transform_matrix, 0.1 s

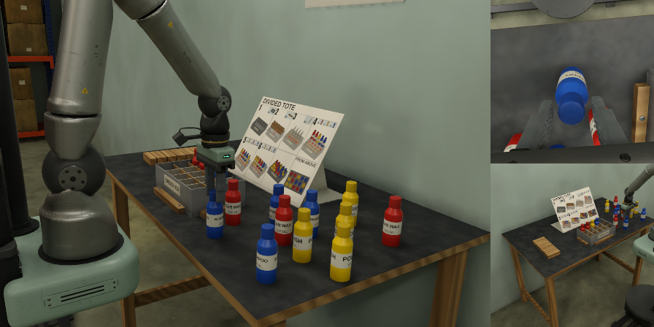R 356 18 112, 0 0 -100, 0 100 0, 42. Base. Camera -97 -867 482, 50 82 -28, 86 -52 1
matrix: -1.000 -0.004 -0.002 0.356 -0.004 1.000 -0.001 0.018 0.002 -0.001 -1.000 0.112; gripper: 0.042
base: 0.000 0.000 0.000

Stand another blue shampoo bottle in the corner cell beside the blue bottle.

matrix: -1.000 -0.004 0.000 0.357 -0.004 1.000 0.000 0.018 0.000 0.000 -1.000 0.112; gripper: 0.002
